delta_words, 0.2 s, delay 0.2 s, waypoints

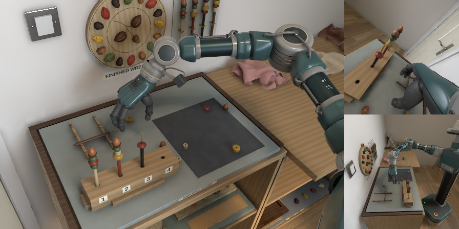R -72 653 690, 0 100 -1, -85 0 -52, 69, tips 15 7 124, 24 90 125, 6 91 125, -10 40 66, -21 39 59. Base. Camera 785, 3 67 74, 100 -5 0

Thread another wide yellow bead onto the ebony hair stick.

R left 13 down 30 away 60 tipaway 0 close 34t500515500i500481500m500480500r500500500l501500499 B500501500
